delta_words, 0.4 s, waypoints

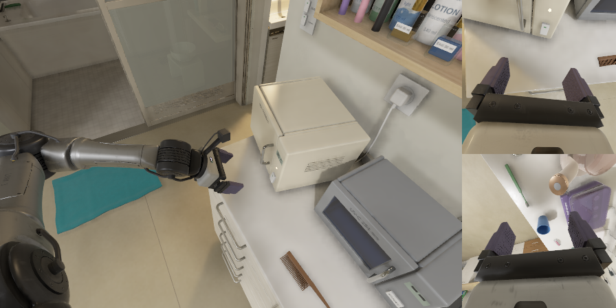R 485 349 -323, 0 100 0, 97 0 23, 94. L -1 525 352, 75 63 20, 26 1 -97, 94. Base. Head 49 52. Camera 644, 0 78 62, 100 0 0

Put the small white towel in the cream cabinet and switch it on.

done
